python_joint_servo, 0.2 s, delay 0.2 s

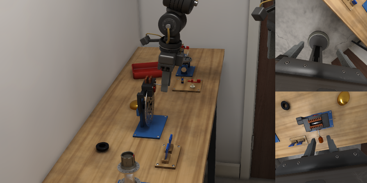R joints 111 29 -125 90 -65 11 -7, 603 -297 159, 12 -5 -99, -42 -91 0, 37. L joints 148 0 -122 117 -36 39 -151, 386 23 329, 0 0 -100, 0 -100 0, 110. Torso joints 748. Camera 895 896 719, -15 -89 -43, -98 19 -6
right.servo_j([1.938, 0.513, -2.180, 1.564, -1.134, 0.192, -0.115])
right.gripper.move(0.037)
left.servo_j([2.575, 0.006, -2.123, 2.040, -0.630, 0.679, -2.631])
left.gripper.move(0.110)
torso.move(0.748)

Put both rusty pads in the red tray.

right.servo_j([1.958, 0.437, -2.215, 1.290, -1.208, 0.460, -0.316])
right.gripper.move(0.046)
left.servo_j([2.574, 0.004, -2.123, 2.038, -0.630, 0.680, -2.632])
